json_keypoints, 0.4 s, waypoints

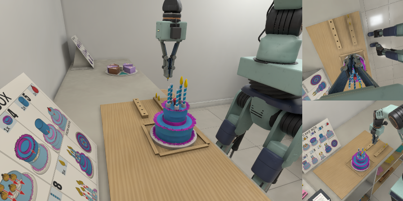R 435 -107 210, 1 -1 -100, -100 0 -1, 3. Base. Camera 708 508 383, -29 -87 -40, -95 31 2
{"arm": {"points": [434.6, -106.2, 329.7, 447.0, -107.0, 209.8, 423.9, -106.9, 209.6]}, "base": [0.0, 0.0, 0.000]}

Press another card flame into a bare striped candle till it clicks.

{"arm": {"points": [462.9, 26.4, 390.6, 473.6, 26.3, 270.7, 453.6, 26.3, 270.6]}}
